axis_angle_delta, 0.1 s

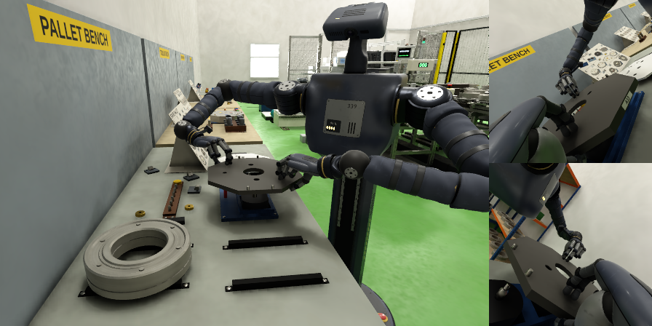R 327 -333 128, 2 58 -81, 2 81 58, 30, tips 16 19 124, 23 64 123, 6 64 122, -10 43 56, -22 42 51. L 336 -79 129, -2 -58 -81, 1 81 -58, 30, tips 16 -20 124, 23 -65 124, 6 -65 122, -10 -43 56, -22 -42 51. Base. Camera 1060 313 463, -75 -57 -32, -61 80 0

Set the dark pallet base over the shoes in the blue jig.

right position: -2.7 -2.1 0.0; rotation: -0.82 -0.01 0.57 0.8; gripper: 1.5; thumb: 0.2 3.2 -0.9; index: 0.0 -0.5 -0.1; middle: 0.0 -0.4 -0.1; ring: 0.0 0.0 0.0; little: 0.0 -0.1 0.0
left position: -2.7 -2.7 0.0; rotation: 0.91 -0.15 -0.40 0.7; gripper: 1.5; thumb: 0.1 -3.1 -1.0; index: 0.0 0.5 -0.1; middle: 0.0 0.2 0.1; ring: 0.0 0.0 0.0; little: 0.0 0.0 0.0
base: 0.0 0.0 0.0
